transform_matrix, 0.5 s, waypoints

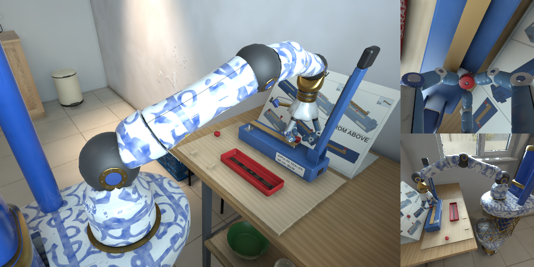R 674 -11 846, 0 0 -100, 100 -8 0, 29, tips 0 -22 133, 19 11 133, -19 11 133. Base. Camera -44 -425 1355, 50 68 -54, 80 -60 -1
matrix: 0.081 0.997 -0.001 0.674 0.997 -0.081 0.000 -0.011 0.000 -0.001 -1.000 0.846; gripper: 0.029; thumb: 0.000 -0.022 0.133; index: 0.019 0.011 0.133; middle: -0.019 0.011 0.133
base: 0.000 0.000 0.000

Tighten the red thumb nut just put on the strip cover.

matrix: -0.851 0.525 -0.005 0.675 0.525 0.851 0.002 -0.011 0.005 0.000 -1.000 0.845; gripper: 0.028; middle: -0.019 0.011 0.132
